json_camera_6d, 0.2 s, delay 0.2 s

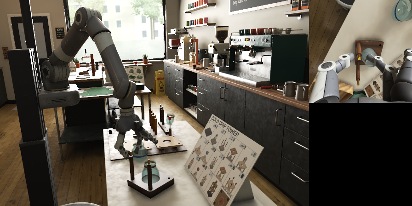R -101 212 1141, 8 96 28, 71 -25 66, 36, tips 0 -31 176, 30 121 160, 0 28 178, -30 122 159. Base. Camera 1427, -4 -97 -25
{"arm": {"position": [-0.101, 0.212, 1.141], "rotation": [-0.705, -0.146, 0.694, 0.705, -0.249, 0.664], "gripper": 0.036, "thumb": [0.000, -0.031, 0.176], "index": [0.030, 0.121, 0.160], "middle": [0.000, 0.028, 0.178], "ring": [-0.030, 0.122, 0.159]}, "base": [0.000, 0.000, 0.000]}

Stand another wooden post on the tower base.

{"arm": {"position": [-0.092, 0.149, 1.183], "rotation": [-0.704, -0.148, 0.694, 0.706, -0.248, 0.663], "gripper": 0.037, "thumb": [0.000, -0.032, 0.176], "index": [0.030, 0.124, 0.158], "middle": [0.000, 0.029, 0.178], "ring": [-0.030, 0.125, 0.157]}, "base": [0.000, 0.000, 0.000]}
